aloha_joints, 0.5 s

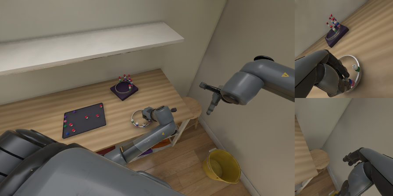R joints 70 70 -65 118 -125 81 -98, 520 -144 1073, 0 0 -100, 96 -28 0, 96, tips 17 -13 122, 29 106 123, 6 107 125, -18 107 121. L joints 1 4 -38 98 -32 -102 91, 452 140 849, -6 1 -100, -51 -86 2, 9, tips 16 -33 124, 24 -57 125, 6 -58 125, -13 -41 60. Torso joints 751. Camera 121 28 1500, 58 23 -78, 36 -93 0
[0.016, 0.074, -0.659, 1.705, -0.559, -1.777, 1.587, 0.09, 0.016, -0.033, 0.124, 0.024, -0.057, 0.125, 0.006, -0.058, 0.125, -0.013, -0.041, 0.060, 1.216, 1.230, -1.137, 2.067, -2.186, 1.418, -1.705, 1.00, 0.017, -0.013, 0.122, 0.029, 0.106, 0.123, 0.006, 0.107, 0.125, -0.018, 0.107, 0.121, 0.751]

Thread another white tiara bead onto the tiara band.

[0.019, 0.072, -0.652, 1.746, -0.564, -1.811, 1.558, 0.16, 0.016, -0.030, 0.124, 0.024, -0.061, 0.125, 0.006, -0.062, 0.125, -0.013, -0.041, 0.060, 1.216, 1.231, -1.137, 2.068, -2.186, 1.418, -1.704, 1.00, 0.017, -0.013, 0.122, 0.029, 0.106, 0.124, 0.006, 0.107, 0.125, -0.018, 0.107, 0.121, 0.751]
